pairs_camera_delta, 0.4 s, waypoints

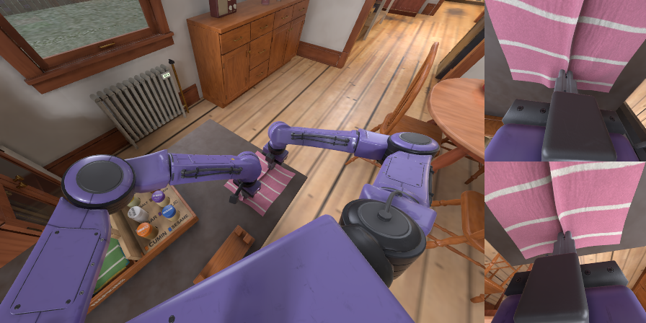R 135 20 745, 0 57 82, -76 -53 37, 2. L 17 134 666, 0 57 82, 76 53 -37, 2. Base. Head -25 55. Camera 635, 0 -57 -82

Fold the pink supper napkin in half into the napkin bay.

R: position x=+0 y=-8 z=-10 rotation rx=-0.5 ry=+0.3 rz=+0.4 grip=-2 | L: position x=+1 y=-8 z=-9 rotation rx=+0.0 ry=-0.1 rz=+0.7 grip=-2 | base forward=+0 left=+0 turn_left=+0.0 | head pan=+0.0 tilt=-0.1
